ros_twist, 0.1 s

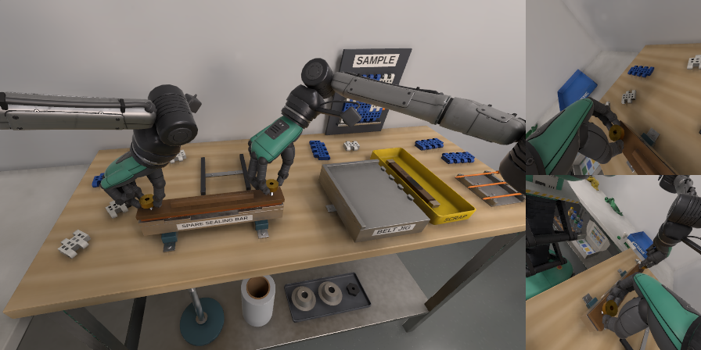R 514 -118 961, 0 0 -100, -34 94 0, 21, tips 16 26 124, 23 63 125, 6 63 125, -10 43 56, -22 42 51. L 517 129 954, 1 0 -100, -35 -94 0, 22, tips 14 -26 124, 24 -64 125, 6 -63 126, -10 -43 56, -22 -42 51. Base. Head -12 31. Camera 149 -18 1294, 76 -17 -63, -20 -98 3

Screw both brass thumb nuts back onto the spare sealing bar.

right_twist: {linear: {x: 0.006, y: 0.009, z: -0.010}, angular: {x: 0.00, y: 0.00, z: 0.00}}
right_gripper: {position: 0.006}
right_thumb: {thumb_x: 0.000, thumb_y: 0.000, thumb_z: 0.000}
right_index: {index_x: 0.000, index_y: 0.000, index_z: 0.000}
right_middle: {middle_x: 0.000, middle_y: 0.000, middle_z: 0.000}
right_ring: {ring_x: 0.000, ring_y: 0.000, ring_z: 0.000}
right_little: {little_x: 0.000, little_y: 0.000, little_z: 0.000}
left_twist: {linear: {x: 0.000, y: 0.006, z: -0.008}, angular: {x: 0.00, y: 0.00, z: 0.00}}
left_gripper: {position: 0.007}
left_thumb: {thumb_x: 0.000, thumb_y: 0.000, thumb_z: 0.000}
left_index: {index_x: 0.000, index_y: 0.000, index_z: 0.000}
left_middle: {middle_x: 0.000, middle_y: 0.000, middle_z: 0.000}
left_ring: {ring_x: 0.000, ring_y: 0.000, ring_z: 0.000}
left_little: {little_x: 0.000, little_y: 0.000, little_z: 0.000}
cmd_vel: {linear: {x: 0.000, y: 0.000}, angular: {z: 0.00}}
head: {pan: 0.00, tilt: 0.00}
